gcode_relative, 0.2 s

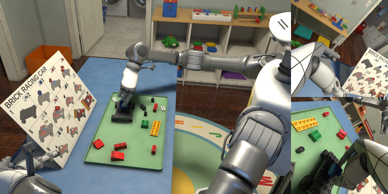R 624 76 835, 31 17 -94, -48 88 0, 15, tips 15 29 134, 17 71 135, 7 48 68, -11 47 60. L 537 579 995, 47 -79 -40, -77 -59 26, 104, tips 9 10 133, 25 -112 135, 6 -113 135, -11 -113 131. Camera 88 778 1459, 43 -71 -56, -85 -53 2

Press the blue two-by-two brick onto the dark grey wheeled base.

T1 G91 G1 X0.2 Y1.2 Z-6.7 A-0.1 B0.0 C-0.3 S0.0
T2 G91 G1 X0.1 Y-0.1 Z0.0
